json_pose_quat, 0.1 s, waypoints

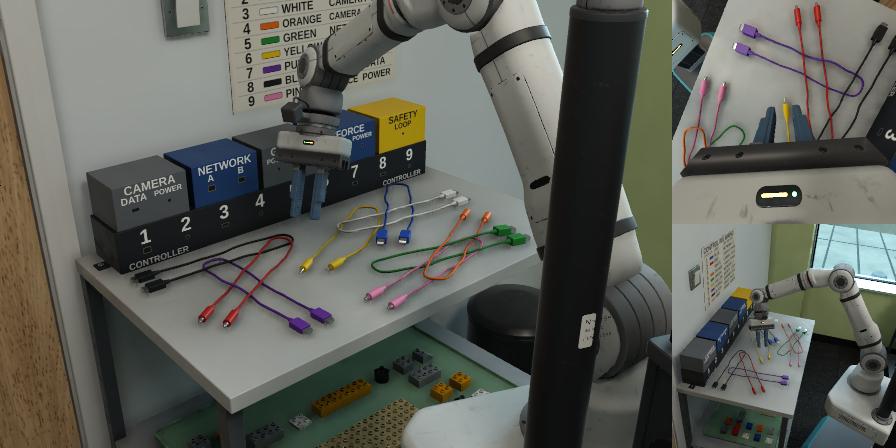R 513 231 102, -32 25 -91, 61 79 0, 22. Camera -541 491 574, 87 -26 -42, -29 -96 -2
{"arm": {"position": [0.513, 0.231, 0.102], "rotation": [0.199, -0.317, -0.924, -0.069], "gripper": 0.022}}

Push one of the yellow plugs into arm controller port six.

{"arm": {"position": [0.513, 0.231, 0.073]}}
